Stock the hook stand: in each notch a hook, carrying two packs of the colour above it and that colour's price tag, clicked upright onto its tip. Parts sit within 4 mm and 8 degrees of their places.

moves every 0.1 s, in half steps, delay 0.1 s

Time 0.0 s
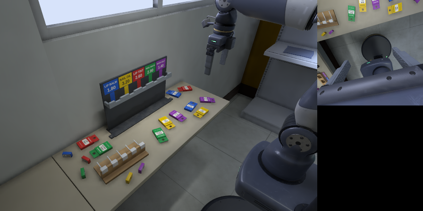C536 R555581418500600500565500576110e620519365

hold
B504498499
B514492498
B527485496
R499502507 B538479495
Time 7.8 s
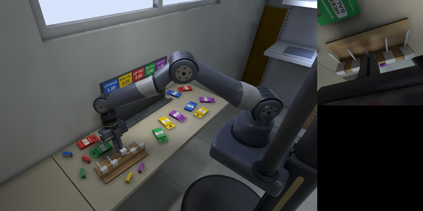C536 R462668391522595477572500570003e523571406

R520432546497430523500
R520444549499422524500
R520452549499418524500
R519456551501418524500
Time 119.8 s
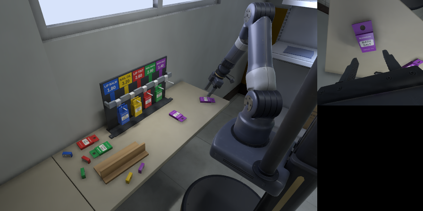C536 R582669513461592503501504400064e605543467

R503516502498504503500
R501506498
hold
hold
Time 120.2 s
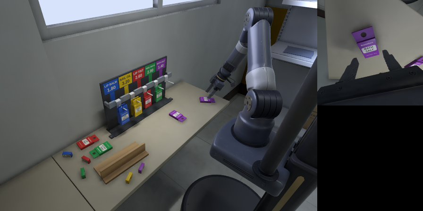C536 R583673514458591501496499400064e607546471

R500500500
hold
R498508499
R498522499
R498534499
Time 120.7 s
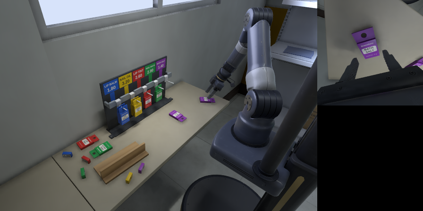C536 R583674514458591501496500400064e607547472

R500540497
R500534497
R500522500
R500510500
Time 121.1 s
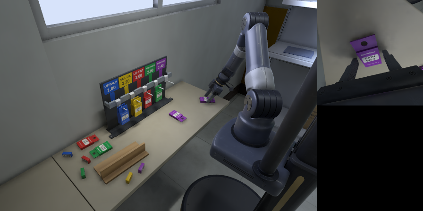C536 R583682514458591501496499400064e607552476

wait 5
R498498499
hold
hold
hold
R501500498500500500483
hold
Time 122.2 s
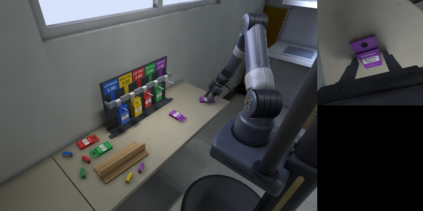C536 R583683514458591501496500400064e607553477

hold
hold
hold
hold
R498490499500500500496
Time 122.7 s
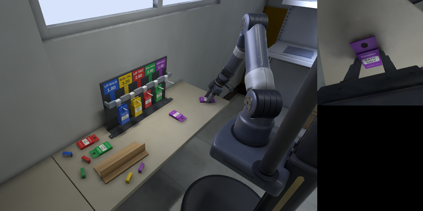C536 R583683514458591501496499400049e607553477

R498476499
R496458492509490492500
R488446483521474481500
R477444474532458472500
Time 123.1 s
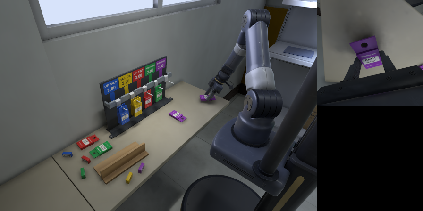C536 R582676513462592504502504400049e606549474

R471452469542446467500
R466462468545440466500
R464466469547436466500
R462470470545436469500
